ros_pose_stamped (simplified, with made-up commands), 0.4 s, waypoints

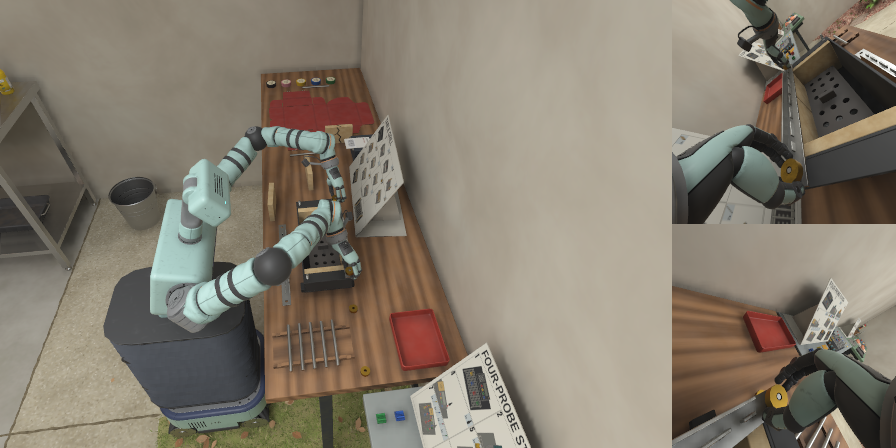R 577 -110 993, 0 0 -100, 46 -89 0, 30, tips 12 18 104, 20 60 105, 6 60 106. L 575 230 993, 0 0 -100, -46 89 0, 28, tips 12 -19 104, 20 -60 105, 5 -60 105. Base. Camera 432 -904 2026, 9 69 -72, 99 -13 0
right_pose: {position: {x: 0.5767, y: -0.1100, z: 0.9930}, orientation: {x: 0.972, y: 0.236, z: 0.001, w: 0.002}}
right_gripper: {position: 0.0301}
right_thumb: {thumb_x: 0.0124, thumb_y: 0.0176, thumb_z: 0.1043}
right_index: {index_x: 0.0205, index_y: 0.0600, index_z: 0.1052}
right_middle: {middle_x: 0.0056, middle_y: 0.0605, middle_z: 0.1055}
left_pose: {position: {x: 0.5753, y: 0.2300, z: 0.9929}, orientation: {x: 0.236, y: -0.972, z: 0.002, w: 0.002}}
left_gripper: {position: 0.0281}
left_thumb: {thumb_x: 0.0125, thumb_y: -0.0193, thumb_z: 0.1038}
left_index: {index_x: 0.0196, index_y: -0.0602, index_z: 0.1053}
left_middle: {middle_x: 0.0048, middle_y: -0.0600, middle_z: 0.1053}
base: {forward: 0.0000, left: 0.0000, turn_left: 0.000}

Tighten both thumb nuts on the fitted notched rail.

right_pose: {position: {x: 0.5759, y: -0.1107, z: 0.9929}, orientation: {x: 0.823, y: 0.568, z: -0.002, w: -0.002}}
right_gripper: {position: 0.0296}
right_thumb: {thumb_x: 0.0125, thumb_y: 0.0175, thumb_z: 0.1043}
right_index: {index_x: 0.0205, index_y: 0.0592, index_z: 0.1051}
right_middle: {middle_x: 0.0056, middle_y: 0.0600, middle_z: 0.1055}
left_pose: {position: {x: 0.5739, y: 0.2295, z: 0.9928}, orientation: {x: 0.568, y: -0.823, z: -0.003, w: 0.003}}
left_gripper: {position: 0.0291}
left_thumb: {thumb_x: 0.0125, thumb_y: -0.0185, thumb_z: 0.1048}
left_middle: {middle_x: 0.0048, middle_y: -0.0609, middle_z: 0.1053}
base: {forward: -0.0001, left: 0.0000, turn_left: 0.000}
